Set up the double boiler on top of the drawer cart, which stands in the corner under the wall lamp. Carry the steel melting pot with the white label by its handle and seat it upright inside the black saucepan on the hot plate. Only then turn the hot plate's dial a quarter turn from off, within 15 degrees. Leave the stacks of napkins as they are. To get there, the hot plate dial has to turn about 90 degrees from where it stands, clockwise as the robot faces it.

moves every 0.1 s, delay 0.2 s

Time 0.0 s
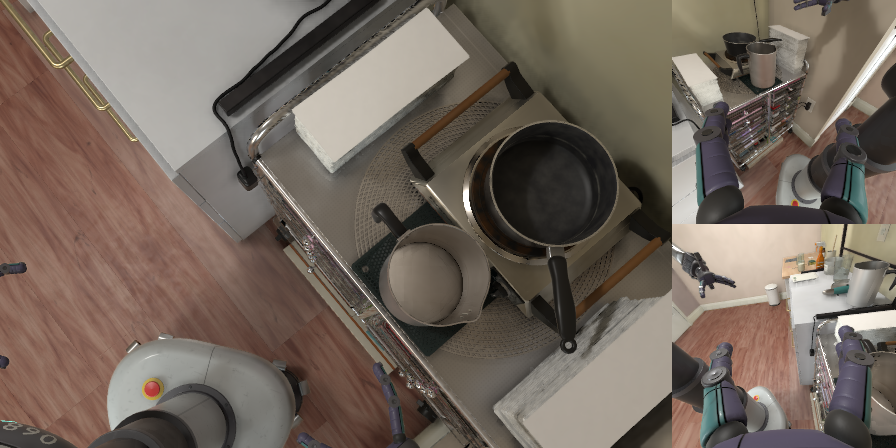C581 R502664231435525572575507565083t500450596i508549597m492549597e517600210 L413674254594534490490498401083t500550596i508451597m492451597e329628244

hold
R500503500 L500503500
R500510500e501510500 L500510500e500510500
R500518500e500518500 L500517500e500518500
R500521500e500521500 L500521500e500522500
R500520500e500520500 L500521500e500520501
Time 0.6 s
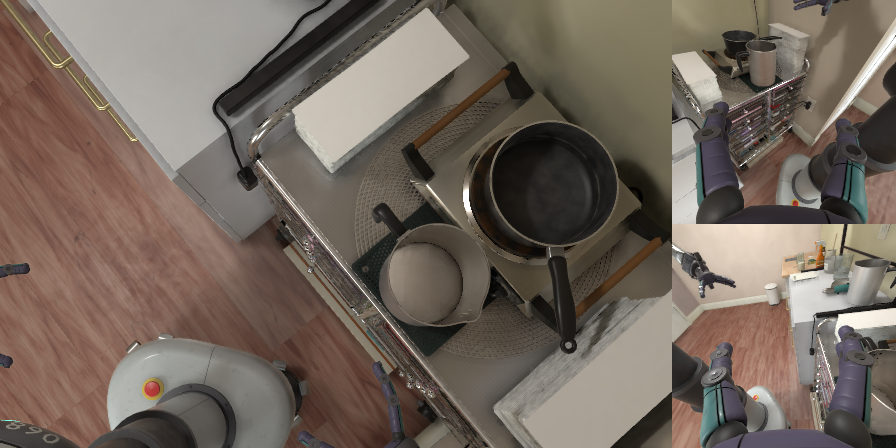C581 R502669231435525572575507565083t500450596i508549597m492549597e517605209 L413679254594534490490498400083t500550596i508451597m492451597e329633244

R500516500e497517500 L500516500e500517499
L500507500
hold
hold
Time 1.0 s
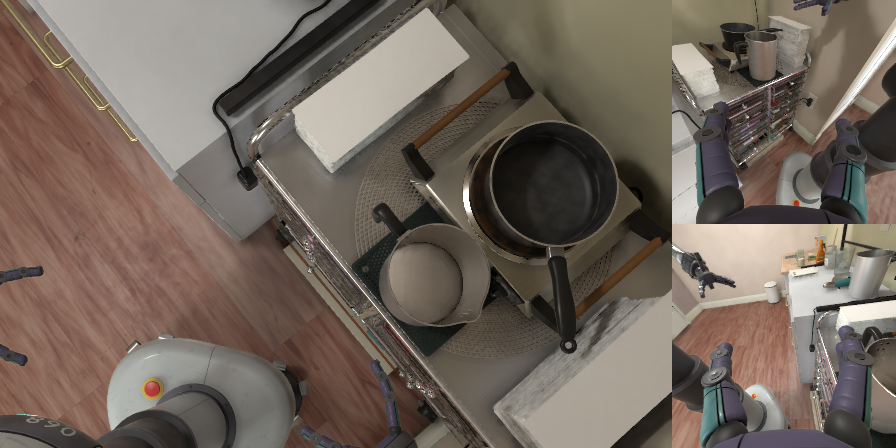C581 R502676231435525572575508565083t500450596i508549597m492549597e516611210 L413685254594534490490498401083t500550596i508451597m492451597e329640243

hold
hold
R498504509497502503500t500503500i500497500m500497500
R495507521494504505500t500506500i500494500m500494500
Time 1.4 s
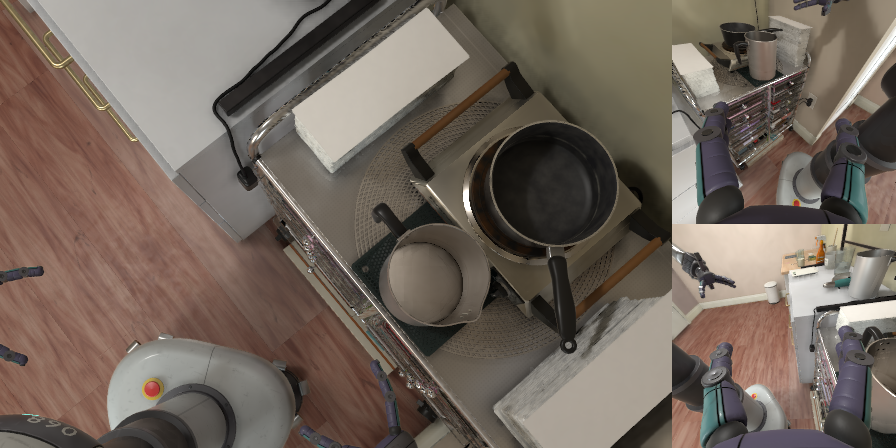C581 R502675231435525572575507565083t500450596i508549597m492549597e516611209 L413685254594534490490498401083t500550596i508451597m492451597e329639243

R494510531491505507500t500509500i500491500m500491500
R493512537488507509500t500511500i500490500m500490500
R493513536487509510500t500510500i500489500m500489500e494506520
R493512533487509508500t500508500i500489500m500489500
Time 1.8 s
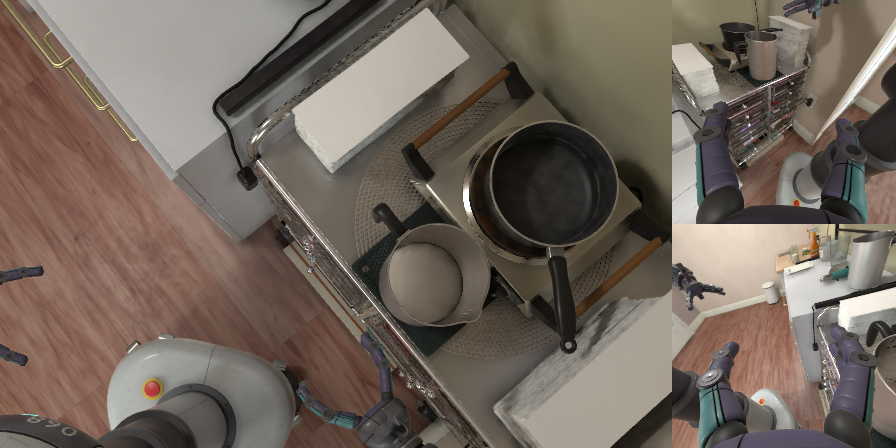C581 R500680244438528573578524557070t500459596i508540597m492540597e516613215 L413685254594534490490498400083t500550596i508451597m492451597e329639243

R494511529487510507500t500506500i500489500m500489500
R495510525487511506500t500505500i500489500m500489500
R495509522487511505500t500505500i500491500m500491500
R496509521487511504500t500507500i500495500m500495500
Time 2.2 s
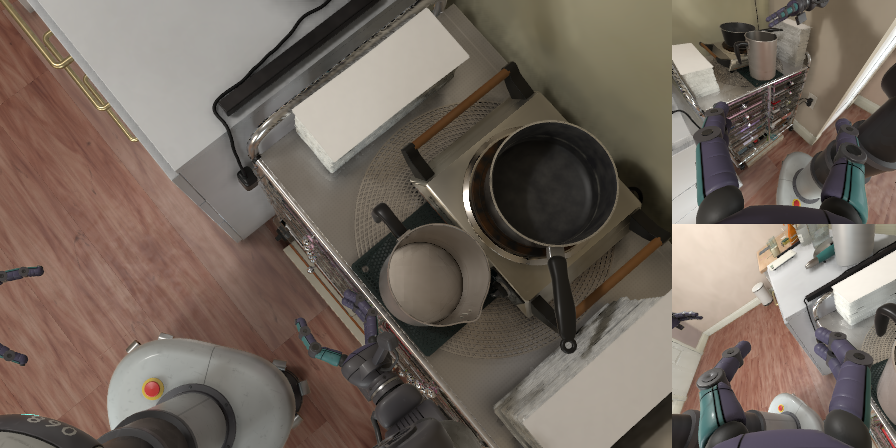C581 R498685257446536576582543538049t500467597i508528597m492528597e512615222 L413685254594534490490498401083t500550596i508451597m492451597e329639243

R496509519487512504500t500508500i500497500m500497500
R497508517487512503500t500499499i500497499m500497499
R497508515487512503500t500510497i500489497m500489497
R498508514487512502500t500502500i500499500m500499500
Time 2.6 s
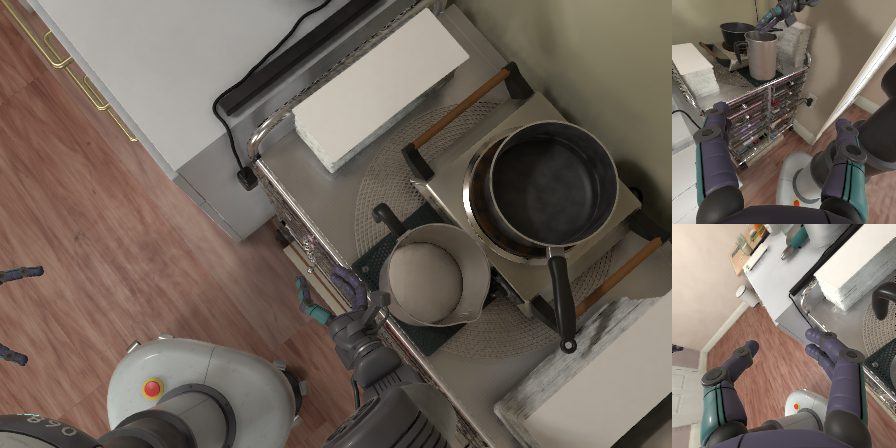C581 R496689265456548576583554513036t500474596i508522597m492522597e507614227 L413685254594534490490498401083t500550596i508451597m492451597e329639243

R498507514486511501500t500505500i500498500m500498500
R498507513486511501500t500500501i500505501m500505501e481496511
R499507511487512501500e482497511
R499507510486512501500
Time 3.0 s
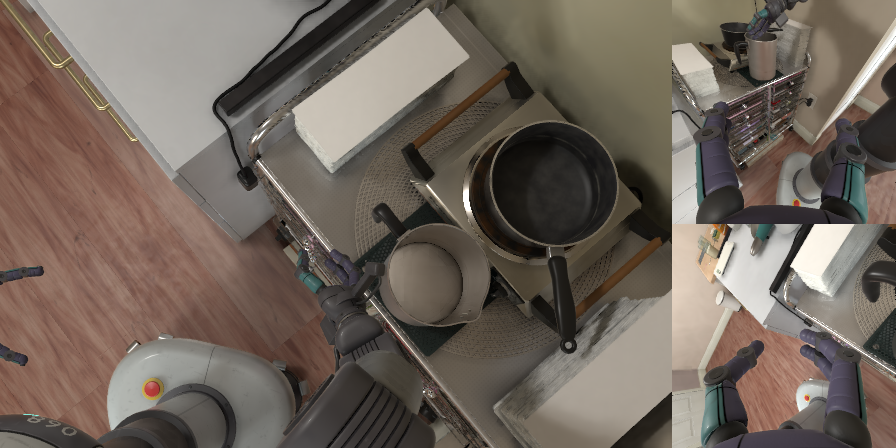C581 R495693272468563571581557487029t500478596i508519596m492519596e500612232 L413685254594534490490498400083t500550596i508451597m492451597e329639243

R499507510486511500500
R499507509486511499500
R499507508486511499500
R500508508486510499500
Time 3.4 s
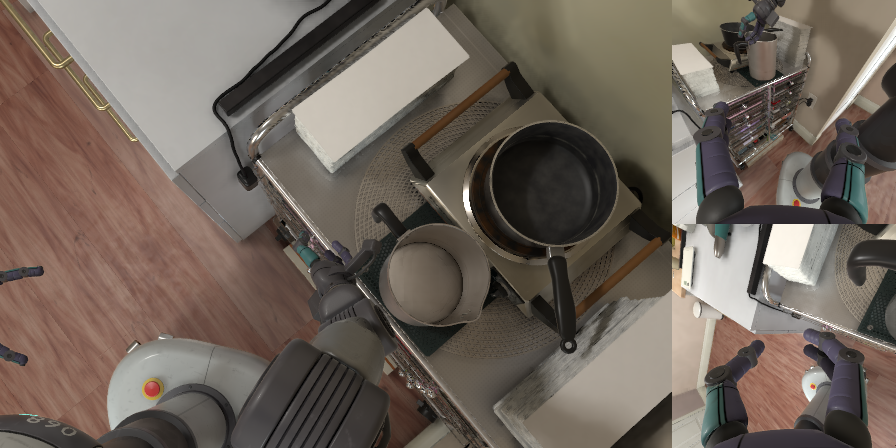C581 R495697276479577561576551461032t500478596i508521597m492521597e494611235 L413685254594534490490498401083t500550596i508451597m492451597e329639244

R500508507485510498500
R500508506485510497500
R501508506486510496500
R503507506487511494500
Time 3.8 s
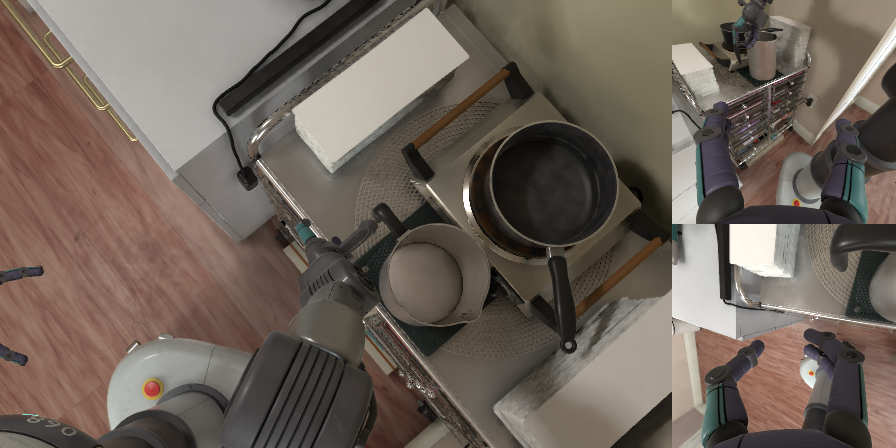C581 R495700279490589544570538440032t500478596i508521597m492521597e495612236 L413685254594534490490498401083t500550596i508451597m492451597e329639244

R505506505487510493500 L501500499
R502508503486509492500
R502509502487508490500
R502509502488507489500
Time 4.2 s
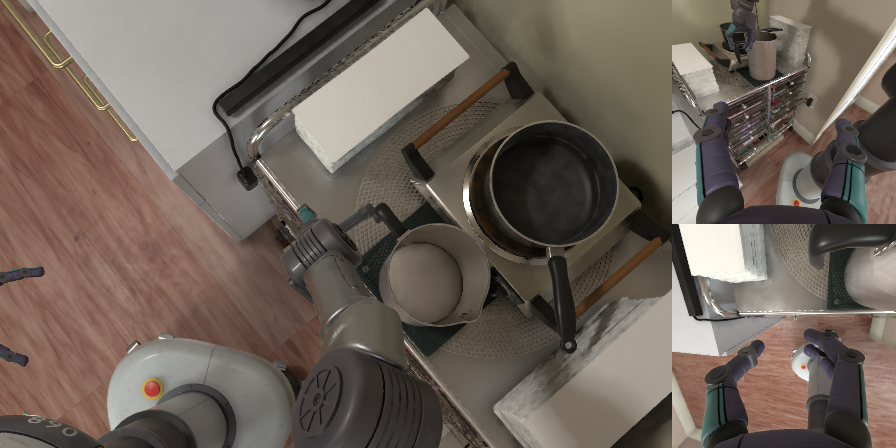C581 R497704281504597526562518424032t500478596i508521597m492521597e504620235 L413685254594534490490498401083t500550596i508451597m492451597e329639244

R502509502489505488500
R503509501491504486500
R503508500493503484500
R503507499495501483500
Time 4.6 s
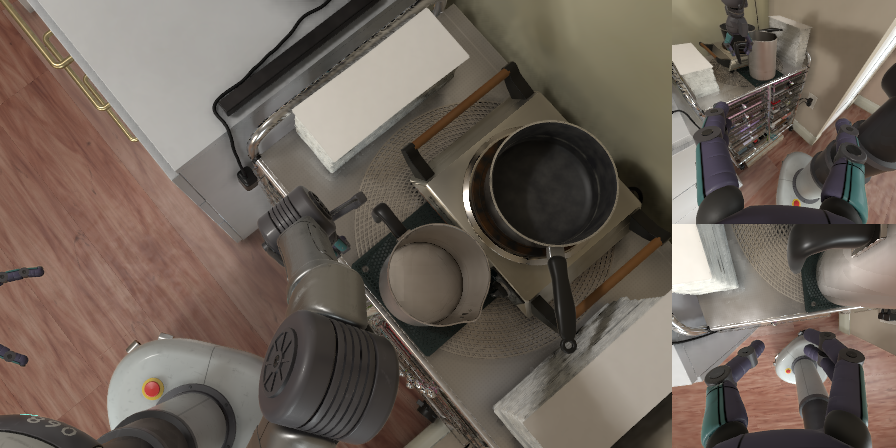C581 R498708281523597508556493418032t500478596i508521597m492521597e495624242 L413685254594534490490498401083t500550596i508451597m492451597e329639244

R503507499497499483500
R504507499499499483500
R503506499500498483500
R503506499501496483500
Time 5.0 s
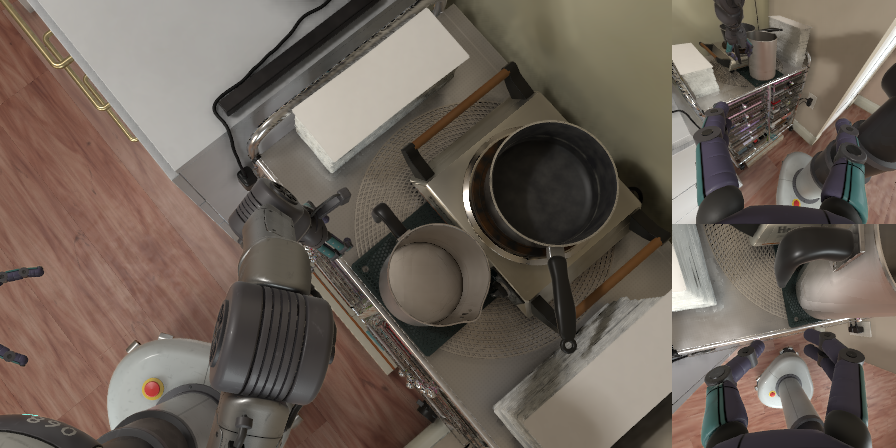C581 R500711281548588503552475418032t500478596i508521597m492521597e484628248 L413685254594534490490498401083t500550596i508451597m492451597e329639244

R503506499502496483500
R503505498502496483500
R502504499502496486500
R502503499501497490500e492510502
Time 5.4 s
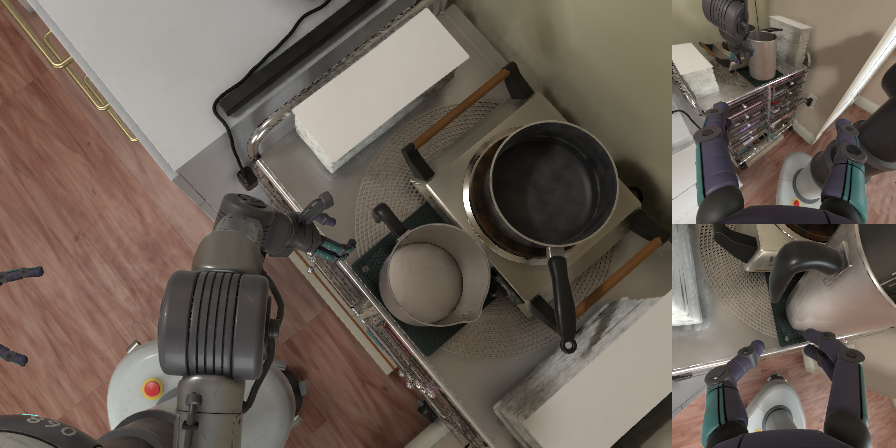C581 R502714280569572508548463421032t500478596i508521597m492521597e473633251 L413685254594534490490498401083t500550596i508451597m492451597e329639244

hold
R500501500500500499500
hold
hold
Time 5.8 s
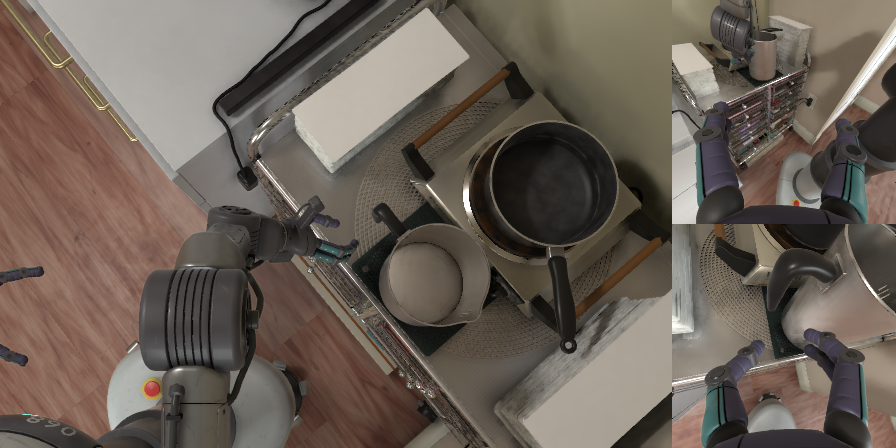C581 R502714280575566510547459422032t500478596i508521597m492521597e471636252 L413685254594534490490498401083t500550596i508451597m492451597e329639244

R508502504
R515505508
R517507509
R516507510
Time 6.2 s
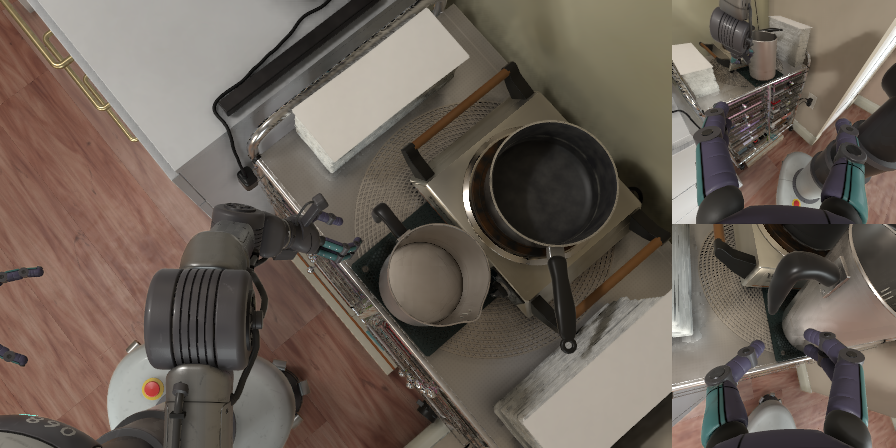C581 R505716282575566510546459421032t500478596i508521597m492521597e473638252 L413685254594534490490498401083t500550596i508451597m492451597e329639244

R516507510
R516507509
R513505507
R509504505
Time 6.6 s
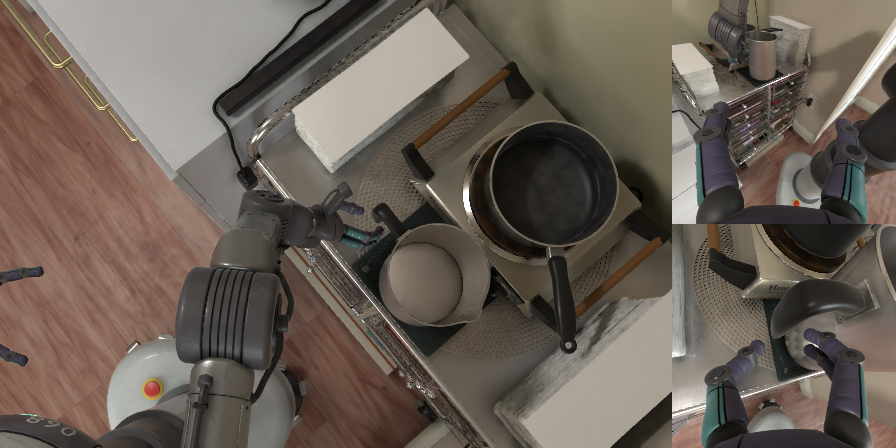C581 R513719286575566510547459421032t500478596i508521597m492521597e478644252 L413685254594534490490498401083t500550596i508451597m492451597e329639244

R505502503
hold
hold
hold
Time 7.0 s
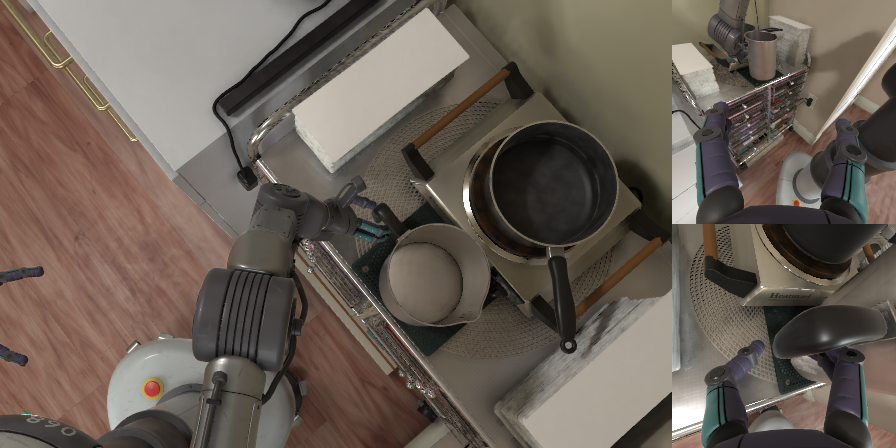C581 R515720288575566510547459422032t500478596i508521597m492521597e480646252 L413685254594534490490498401083t500550596i508451597m492451597e329639244

Rt500504500i500497500m500497500
Rt500505500i500495500m500495500
Rt500505500
Rt500505500i500495500m500495500
Rt500505500i500495500m500495500
Rt500505500i500495500m500495500
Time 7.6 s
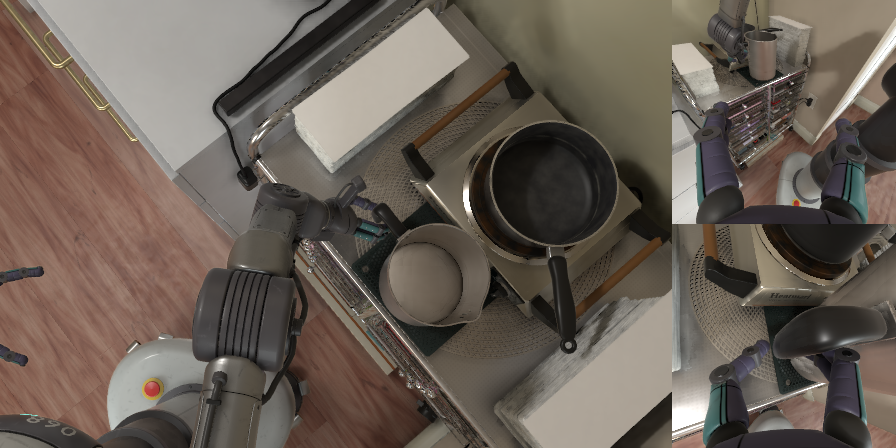C581 R515720288575566510547459421022t500483596i508517597m492517597e480646252 L413685254594534490490498401083t500550596i508451597m492451597e329639244

Rt500505500i500495500m500495500
Ri500495500m500495500
Rt500500499i500495500m500495500
Ri500495500m500495500
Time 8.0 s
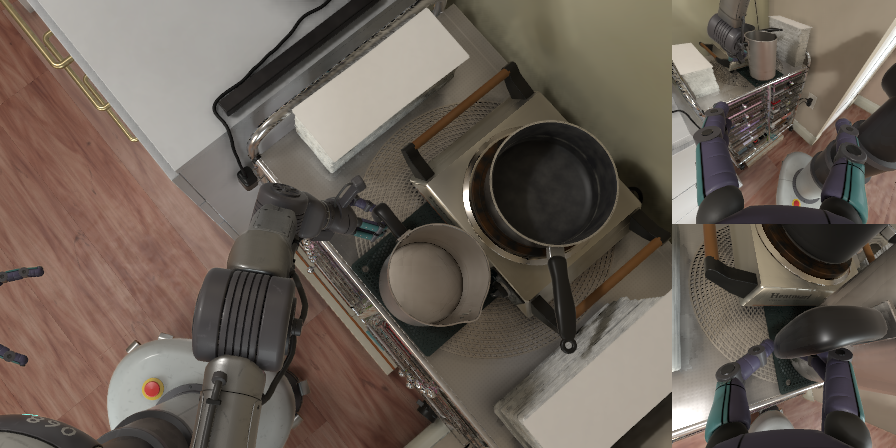C581 R515720288575566510547459421012t500488596i508511597m492511597e480646252 L413685254594534490490498401083t500550596i508451597m492451597e329639244

Rt500499500i500495500m500495500
Ri500500499m500495500
Ri500501499m500495500
Rt500511495i500490496m500492496
Rt500522488i500482491m500484490
Rt500525484i500479489m500480487
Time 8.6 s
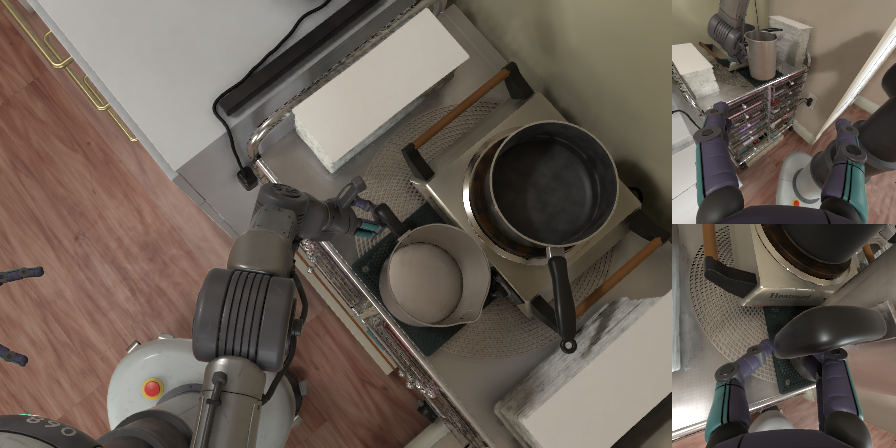C581 R515720288575566510547459421009t500487596i508509596m492506598e480646252 L413685254594534490490498401083t500550596i508451597m492451597e329639244

R500498500498501497500t500524485m500481488
R499493500494503491500t500521488i500483491m500483490
R499486500492503490500t500519490i500484492m500484491
R499477500493502493500t500521488i500480489m500482489
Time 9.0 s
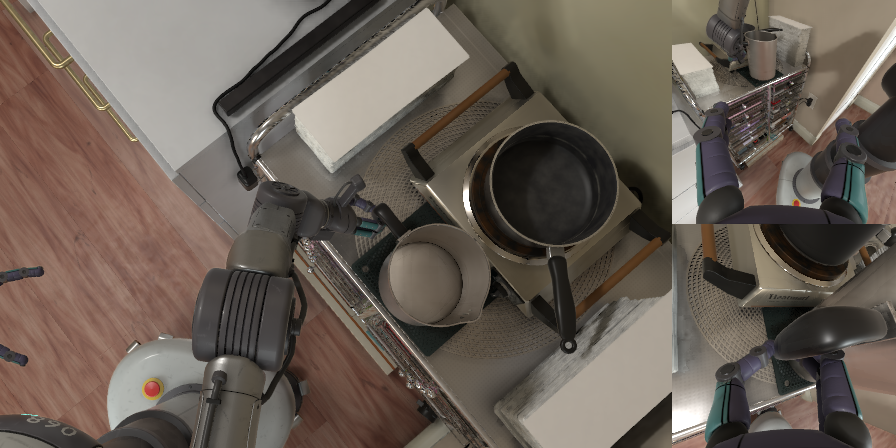C581 R515719288579562506542453422006t500489595i508508597m492505596e479648252 L413685254594534490490498401083t500550596i508451597m492451597e329639244

R499468500496501496500t500523486i500477485m500480487
R500462500t500525484i500474483m500479486
R500459500499500499500
R500458499
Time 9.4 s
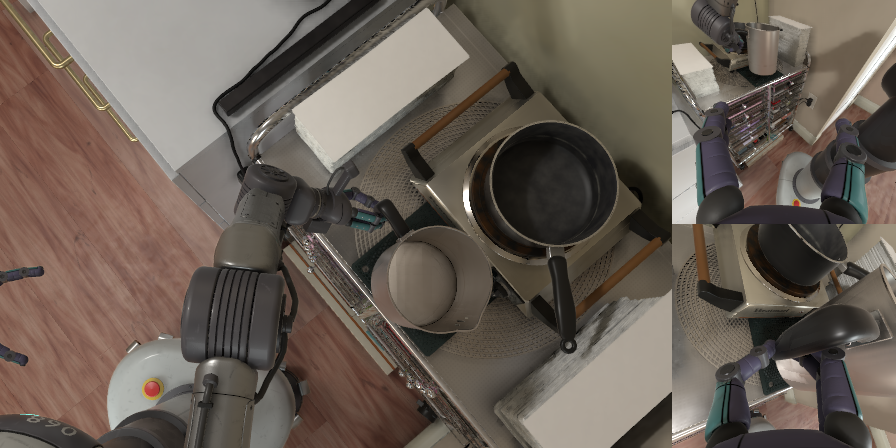C581 R515706288582557501538446425006t500489594i508509597m492505596e478639252 L413685254594534490490498401083t500550596i508451597m492451597e329639244

R500458499
R499459499
R499464500e497476491
R500472500t500524485i500474482
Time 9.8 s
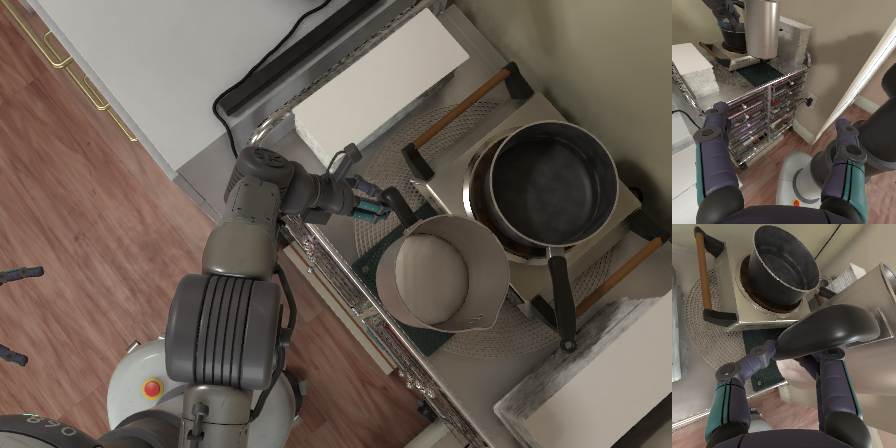C581 R515688288582557501538446425006t500490594i508509597m492505596e478624248 L413685254594534490490498401083t500550596i508451597m492451597e329639244

R500482499
hold
R500498500
hold
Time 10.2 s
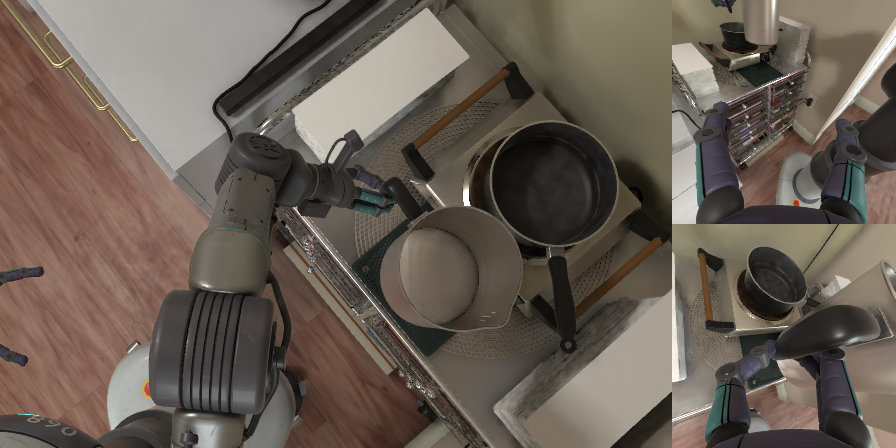C581 R515680288582557501538446425006t500490594i508508597m492505596e478619245 L413685254594534490490498401083t500550596i508451597m492451597e329639243

R500499500499500499500
hold
R502495501499498499500i500473481m500479487
R506486503499495499500
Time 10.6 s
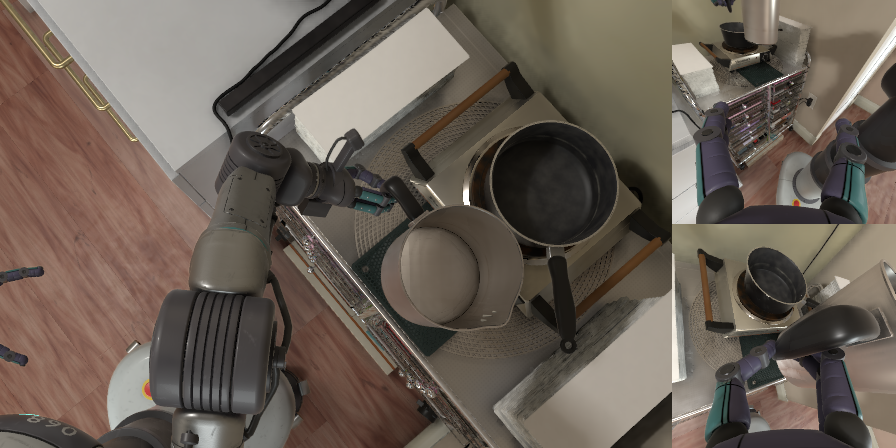C581 R515680288583556500537446425006t500490594i508509597m492505596e478619246 L413685254594534490490498401083t500550596i508451597m492451597e329639243

R512480507499490498500
R520480511499486498500
R527484515499483498500
R531492517499482498500
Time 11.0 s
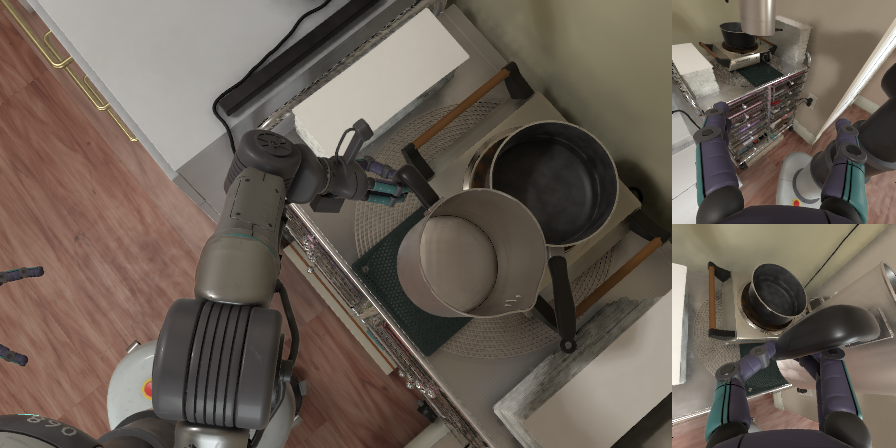C581 R521673291583555512547445431006t500490594i508508597m492505596e481615243 L413685254594534490490498401083t500550596i508451597m492451597e329639243

R533498517499482498500t500523486i500473480
R534500517499482498500
R533502517499483498500
R530504516499484498500
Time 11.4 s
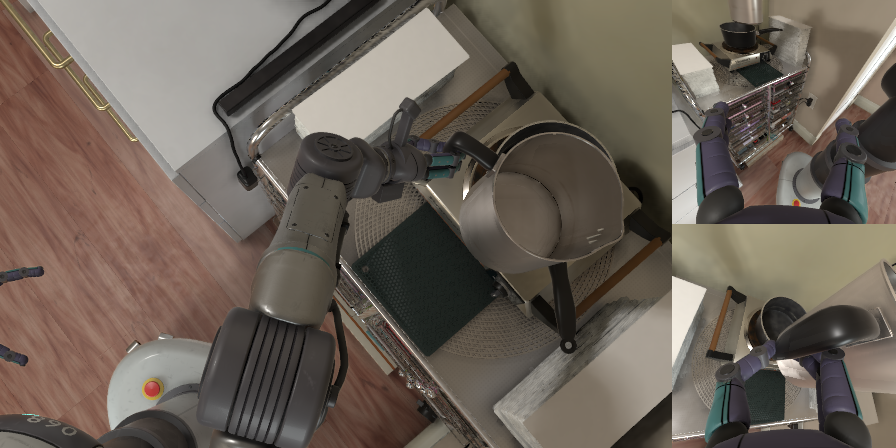C581 R535671299577554533563443447006t500489594i508508597m492505596e490616241 L413685254594534490490498401083t500550596i508451597m492451597e329639243

R524510512499487498500
R516517508500492498500
R508524504500496499500
R502528502
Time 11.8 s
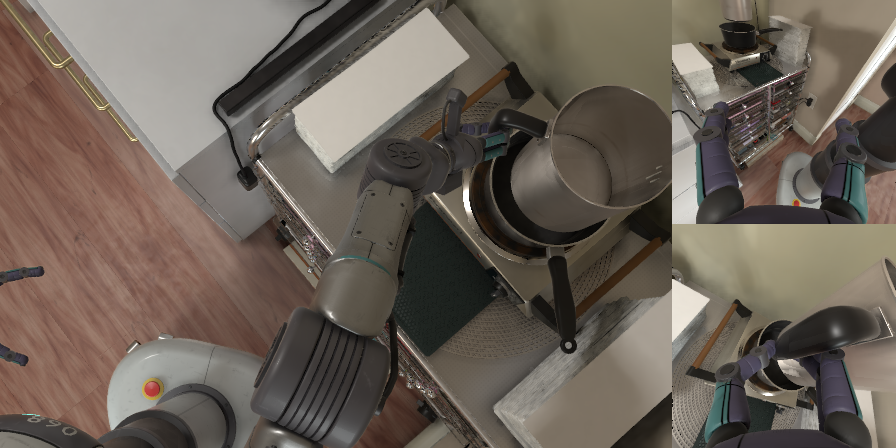C581 R546676305570553547571442460006t500489594i508508597m492505596e497624241 L413685254594534490490498401083t500550596i508451597m492451597e329639243

R500530500t500523487i500473479m500480487
R499531500
R499529500
R499526499
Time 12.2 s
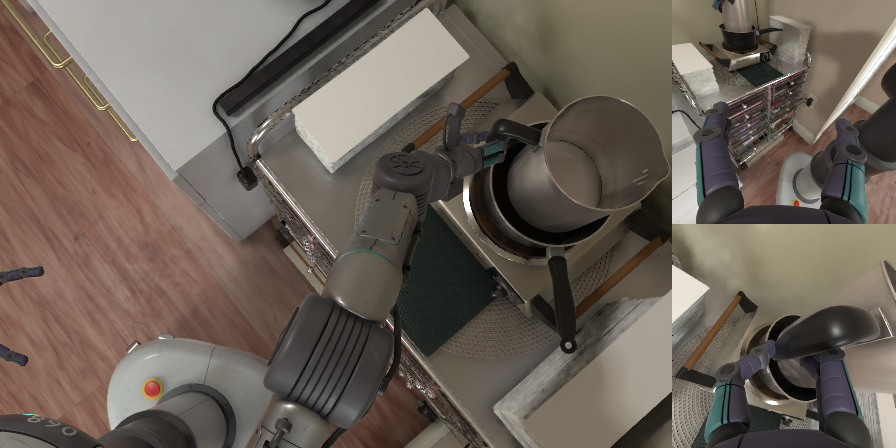C581 R547690305570553548571442461006t500489594i508508597m492505596e498633244 L413685254594534490490498401083t500550596i508451597m492451597e329639243

R500519499
R500512500
R500507500
hold
